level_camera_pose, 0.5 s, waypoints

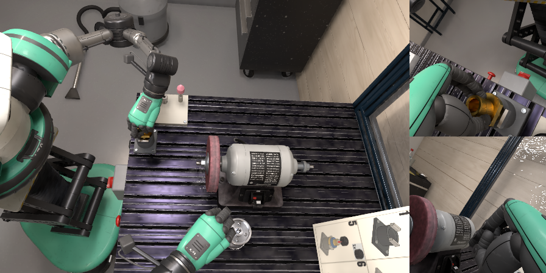R 83 662 154, 43 71 55, 53 -70 49, 0, tips 21 44 80, 17 48 125, 6 44 75, -10 40 66, -22 39 60. L -123 794 439, 3 100 1, 53 -3 85, 22, tips 15 -28 124, 23 -64 126, 7 -65 125, -10 -43 55, -22 -42 50. Base. Camera 893, 7 88 46, 100 -8 0
R521666288543571555553430549000t500500500i500500500m500500500r500500500l500500500 L469699360503600501553497585022t500500500i500500500m500500500r500500500l500500500 B500500500

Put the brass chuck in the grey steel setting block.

R521666288543572555553431548000 L469702360503600501553497585007t503474491i498515495m499512494r500501500
